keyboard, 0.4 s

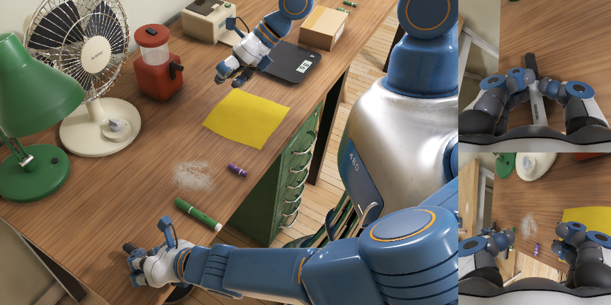R -11 577 710, -67 71 -23, 38 58 72, 50, tips 0 -37 109, 15 36 110, -15 36 110. L -167 726 343, -72 58 38, 63 33 70, 5, tips 0 15 107, 15 -8 109, -14 -17 110. Camera 760, -1 76 65, 100 1 0

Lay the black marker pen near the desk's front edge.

L> d1 f13 s1 x3
